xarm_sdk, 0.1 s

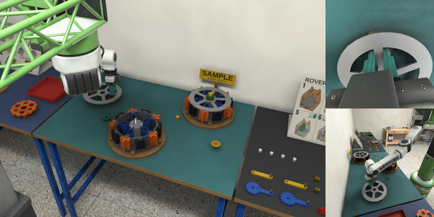R 892 278 35, 0 0 -100, -94 -34 0, 18. Base. Camera -287 -543 984, 73 32 -60, 40 -92 0
arm.set_servo_cartesian([892.2, 278.1, 35.2, 179.8, -0.1, -70.3])
arm.set_gripper_position(158)
base.move(0.0, 0.0, 0.0)

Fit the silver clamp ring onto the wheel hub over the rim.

arm.set_servo_cartesian([888.1, 271.3, 60.3, 179.8, -0.1, -68.8])
arm.set_gripper_position(72)
